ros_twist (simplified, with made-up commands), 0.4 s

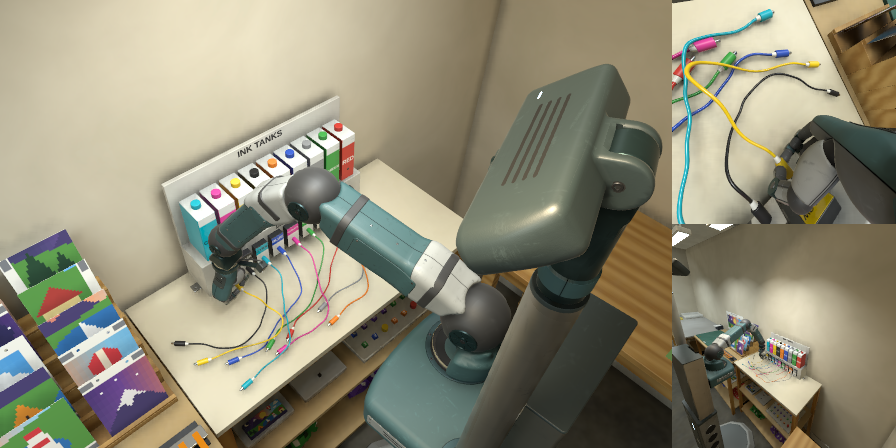R 638 85 41, 19 -57 -80, 2 81 -58, 2, tips 18 33 107, 19 55 108, 6 45 62. Base. Camera -110 531 1197, 46 -50 -74, -73 -68 1

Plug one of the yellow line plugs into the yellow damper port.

twist: {linear: {x: 0.004, y: 0.000, z: -0.004}, angular: {x: 0.00, y: 0.03, z: -0.04}}
gripper: {position: 0.000}
thumb: {thumb_x: 0.000, thumb_y: 0.000, thumb_z: 0.000}
index: {index_x: 0.000, index_y: 0.000, index_z: 0.000}
middle: {middle_x: 0.000, middle_y: 0.000, middle_z: 0.003}
cmd_vel: {linear: {x: 0.000, y: 0.000}, angular: {z: 0.000}}
